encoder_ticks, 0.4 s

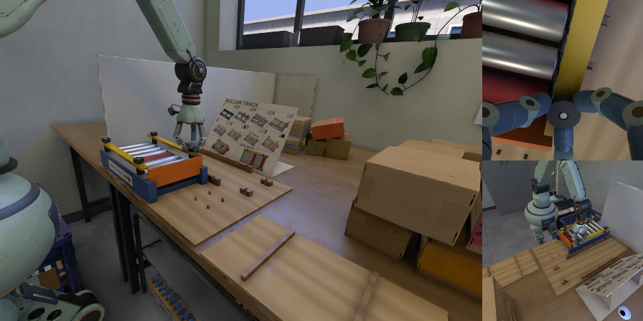R joints -5 29 106 -1 37 23, 459 39 873, -1 0 -100, 96 -29 -1, 23, tips 0 -20 145, 18 8 145, -15 10 145. Torso joints 263. Base. Camera 15 -581 1108, 71 62 -34, 67 -74 6
1995,2378,3259,2032,2465,2308,23,0,-20,145,18,8,145,-15,10,145,263,0,0,2048

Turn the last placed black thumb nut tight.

1995,2379,3255,2036,2468,2885,8,0,-9,141,2,6,138,-6,0,138,263,0,0,2048
